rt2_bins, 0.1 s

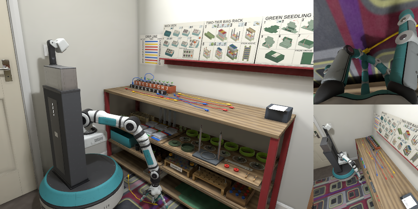R 333 -451 38, 0 0 -100, 90 43 0, 0, tips 0 -6 133, 102 -33 138, 6 5 135, -7 6 134, -105 -34 136. Base. Camera -622 -1312 1173, 71 65 -27, 68 -74 2

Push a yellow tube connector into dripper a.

0 127 128 136 128 128 128 255 128 128 128 128 128 128 128 128 128 128 128 128 127 128 127 128 128 128
